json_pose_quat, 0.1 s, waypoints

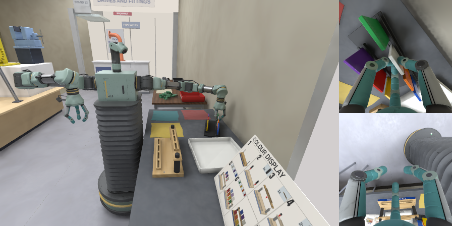R 401 -149 229, 0 1 -100, -79 61 0, 44, tips 0 -30 146, 26 15 147, -26 15 146. L 82 794 79, 0 0 -100, 31 95 0, 4, tips 0 13 147, 6 -6 145, -7 -6 144. Base. Camera 1294 307 617, -93 7 -37, 7 100 1
{"right": {"position": [0.401, -0.149, 0.229], "rotation": [0.003, -0.439, 0.898, 0.004], "gripper": 0.044, "thumb": [0.000, -0.030, 0.146], "index": [0.026, 0.015, 0.147], "middle": [-0.026, 0.015, 0.146]}, "left": {"position": [0.082, 0.794, 0.079], "rotation": [0.002, -0.155, -0.988, -0.002], "gripper": 0.004, "thumb": [0.000, 0.013, 0.147], "index": [0.006, -0.006, 0.145], "middle": [-0.007, -0.006, 0.144]}, "base": [0.000, 0.000, 0.000]}

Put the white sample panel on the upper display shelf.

{"right": {"position": [0.401, -0.150, 0.229], "rotation": [-0.001, -0.439, 0.898, 0.003], "index": [0.025, 0.015, 0.147], "middle": [-0.027, 0.016, 0.146]}, "left": {"position": [0.083, 0.794, 0.092], "rotation": [-0.003, -0.151, -0.988, 0.000], "gripper": 0.000, "thumb": [0.000, 0.000, 0.140], "index": [0.000, 0.004, 0.140], "middle": [0.000, 0.003, 0.139]}}
